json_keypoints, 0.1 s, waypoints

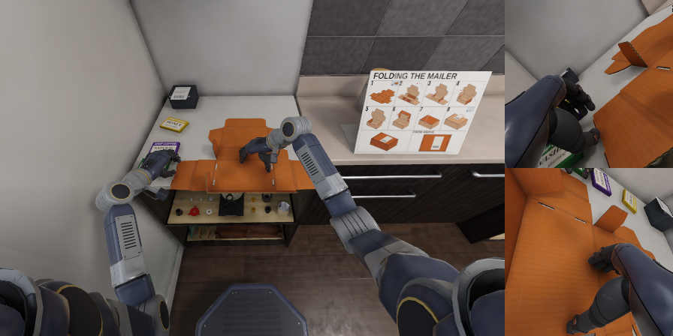R 560 -21 16, 3 1 -100, 45 89 2, 93, tips 14 -7 124, 21 101 125, 4 100 125, -12 101 122, -28 101 104. L 551 275 24, 51 -14 -85, -82 22 -53, 27, tips 12 -27 124, 21 -69 125, 4 -70 125, -12 -70 122, -28 -72 109. Base. Camera 105 -1 554, 63 -1 -77, -2 -100 0
{"right": {"points": [557.3, -21.8, 135.7, 535.3, -71.1, 14.6, 585.5, 29.8, 16.9], "thumb": [14.3, -7.1, 124.1], "index": [21.1, 100.8, 124.8], "middle": [3.7, 100.4, 125.0], "ring": [-12.5, 100.6, 121.7], "little": [-28.2, 100.8, 104.3]}, "left": {"points": [488.9, 292.0, 126.0, 531.4, 280.7, 11.8, 570.1, 270.2, 37.1], "thumb": [11.8, -27.0, 123.6], "index": [20.8, -69.4, 125.4], "middle": [4.1, -69.5, 125.4], "ring": [-12.4, -69.9, 121.7], "little": [-27.7, -72.3, 109.1]}, "base": [0.0, 0.0, 0.000]}

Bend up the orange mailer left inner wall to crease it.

{"right": {"points": [559.6, -21.6, 121.3, 538.1, -66.0, 1.5, 581.6, 21.7, 1.1], "thumb": [14.1, 1.2, 125.5], "index": [21.0, 100.9, 124.8], "middle": [2.3, 98.6, 126.4], "ring": [-12.5, 100.5, 121.7], "little": [-28.2, 101.4, 104.2]}, "left": {"points": [491.5, 285.5, 125.9, 530.9, 273.9, 10.2, 573.0, 262.7, 37.0], "thumb": [15.6, -22.8, 124.7], "index": [20.8, -69.5, 125.4], "middle": [4.1, -69.7, 125.5], "little": [-27.6, -72.2, 109.1]}, "base": [0.0, -0.3, 0.000]}
